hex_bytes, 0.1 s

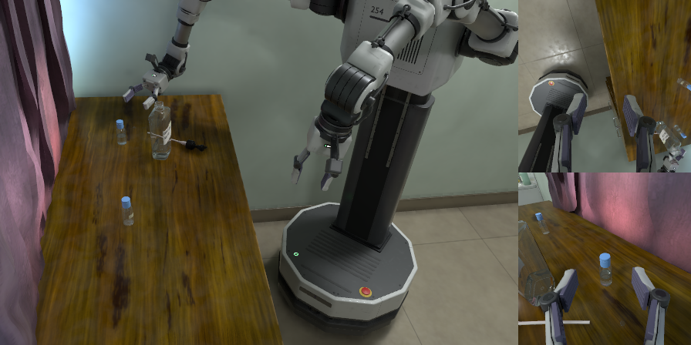R -344 789 1353, -45 26 -85, -89 0 46, 70. L 149 576 729, -15 98 9, -98 -16 7, 50. Camera 906, 5 61 79, 100 -8 0

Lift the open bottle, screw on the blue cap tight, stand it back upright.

8117F880880080080046A8008008008008008007AF
